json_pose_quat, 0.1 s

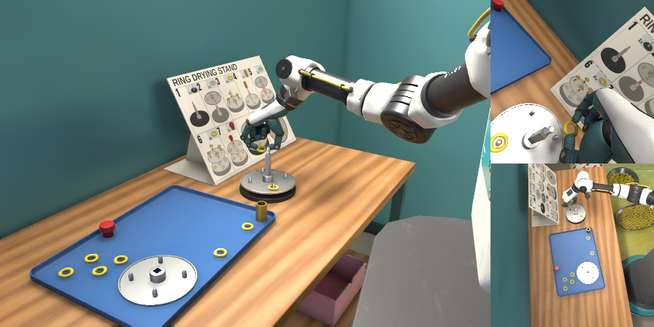R 501 -597 90, 0 0 -100, 99 12 0, 10, tips 18 29 107, 18 64 108, 6 44 65, -10 42 57, -22 41 52. Base. Camera 137 380 502, 36 -85 -39, -92 -39 0
{"arm": {"position": [0.501, -0.597, 0.090], "rotation": [0.003, -0.665, -0.747, -0.001], "gripper": 0.010, "thumb": [0.018, 0.029, 0.107], "index": [0.018, 0.064, 0.108], "middle": [0.006, 0.044, 0.065], "ring": [-0.010, 0.042, 0.057], "little": [-0.022, 0.041, 0.052]}, "base": [0.000, 0.000, 0.000]}

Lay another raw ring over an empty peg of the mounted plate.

{"arm": {"position": [0.500, -0.599, 0.055], "rotation": [-0.002, -0.666, -0.746, 0.000], "gripper": 0.000, "thumb": [0.018, 0.032, 0.105], "index": [0.018, 0.060, 0.106], "ring": [-0.011, 0.042, 0.057], "little": [-0.021, 0.041, 0.053]}}
